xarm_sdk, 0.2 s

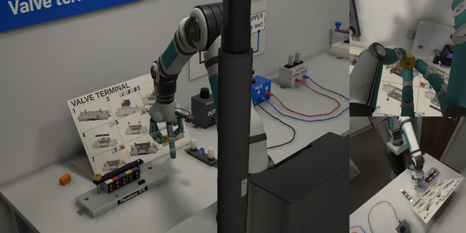R 575 -177 148, 12 -5 -99, 68 73 4, 20, tips 0 -17 146, 90 -30 145, 11 14 147, -11 14 147, -89 -29 145. Base. Camera -527 703 935, 68 -57 -45, -66 -75 -3
arm.set_servo_cartesian([574.6, -177.2, 148.0, 177.4, 6.8, 136.9])
arm.set_gripper_position(105)
arm.move_thumb(0.0, -17.4, 146.0)
arm.move_index(90.3, -29.6, 145.0)
arm.move_middle(10.6, 14.4, 146.5)
arm.move_ring(-10.8, 14.5, 146.7)
arm.move_little(-88.8, -28.6, 144.8)
base.move(0.0, 0.0, 0.0)

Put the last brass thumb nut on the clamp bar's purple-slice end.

arm.set_servo_cartesian([595.6, -133.2, 140.0, 179.9, 2.5, 159.1])
arm.set_gripper_position(26)
arm.move_thumb(0.0, -8.1, 141.6)
arm.move_index(90.0, -29.6, 145.2)
arm.move_middle(4.8, 8.2, 142.5)
arm.move_ring(-5.1, 8.2, 142.6)
arm.move_little(-88.9, -28.5, 144.8)
base.move(0.0, -0.1, 0.0)
